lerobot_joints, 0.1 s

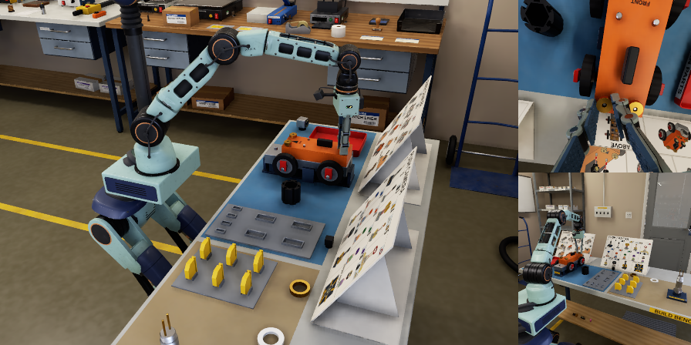R joints -18 40 -4 61 3 79 170, 613 171 141, 0 1 -100, -41 91 1, 23. Torso joints 245. Base. Camera 883 -1155 848, -33 79 -51, 93 37 -3
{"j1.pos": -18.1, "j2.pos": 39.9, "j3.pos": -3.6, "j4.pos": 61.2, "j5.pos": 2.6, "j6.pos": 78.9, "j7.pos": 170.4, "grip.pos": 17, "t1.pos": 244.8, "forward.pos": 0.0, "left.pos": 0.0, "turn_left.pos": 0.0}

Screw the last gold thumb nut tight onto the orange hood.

{"j1.pos": -18.3, "j2.pos": 40.4, "j3.pos": -3.5, "j4.pos": 60.7, "j5.pos": 2.7, "j6.pos": 79.3, "j7.pos": 170.6, "grip.pos": 24, "t1.pos": 244.6, "forward.pos": 0.1, "left.pos": 0.1, "turn_left.pos": 0.0}
